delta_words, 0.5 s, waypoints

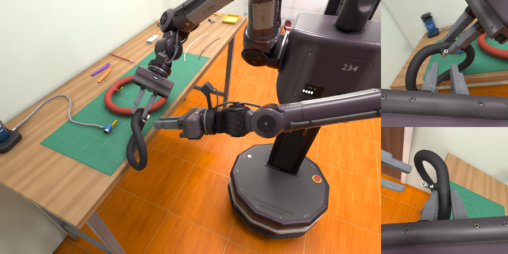R -159 434 494, -41 55 -73, -87 -47 14, 20. L -93 438 454, -95 23 23, 31 40 86, 20. Camera 564, -2 71 71, 100 3 0

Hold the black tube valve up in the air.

R right 0 close 20 L left 35 down 9 away 7 tipnear 1 tipright 1
